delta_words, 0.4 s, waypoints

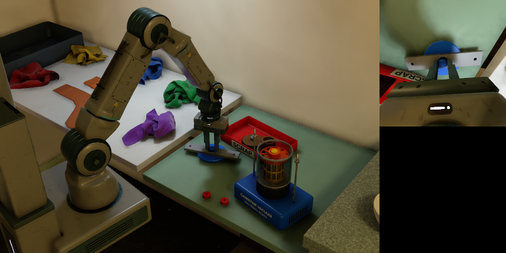R 27 975 1395, 1 100 0, -92 1 39, 23. Base. Camera 1792, -3 54 84, 100 5 0

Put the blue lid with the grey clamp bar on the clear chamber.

R right 52 up 137 near 47 cw 8 close 6 B500500500
